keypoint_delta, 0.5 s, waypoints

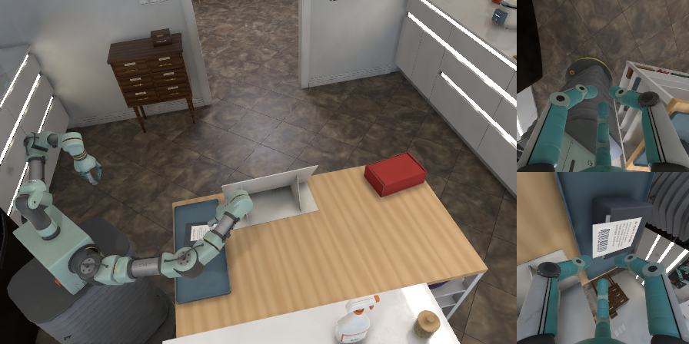R -267 1228 903, -51 82 26, -74 -57 36, 40, tips 0 -28 147, 24 14 147, -25 14 147. L -873 1194 1158, 0 100 0, 62 0 79, 22, tips 0 19 147, 16 -9 147, -16 -9 146. Base. Camera 1370, -6 72 69, 100 8 0

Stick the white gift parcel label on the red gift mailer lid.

R485553499496497503503502500t500500499i500500500m500500500 L499500500504500504498500497t500500500i501499500m500499500 B500500500
